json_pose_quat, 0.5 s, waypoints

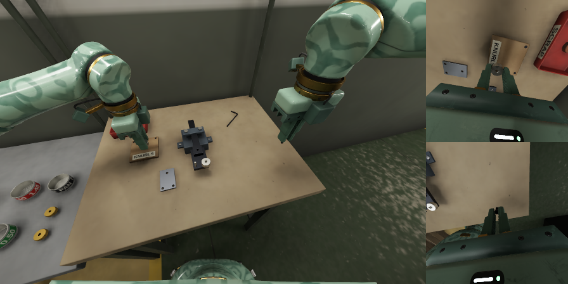R 426 -179 132, 0 0 -100, 27 -96 0, 8. L 465 213 61, -1 0 -100, 97 25 -1, 25. Base. Camera 186 1 390, 65 0 -76, 0 -100 0
{"right": {"position": [0.426, -0.179, 0.132], "rotation": [0.000, 0.990, 0.138, 0.000], "gripper": 0.008}, "left": {"position": [0.465, 0.213, 0.061], "rotation": [0.004, -0.611, -0.791, 0.002], "gripper": 0.025}, "base": [0.000, 0.000, 0.000]}

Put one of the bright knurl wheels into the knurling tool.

{"right": {"position": [0.426, -0.178, 0.132], "rotation": [0.002, 0.990, 0.139, 0.001], "gripper": 0.000}, "left": {"position": [0.425, 0.122, 0.111], "rotation": [0.005, -0.612, -0.791, 0.001], "gripper": 0.016}, "base": [0.000, 0.000, -0.001]}
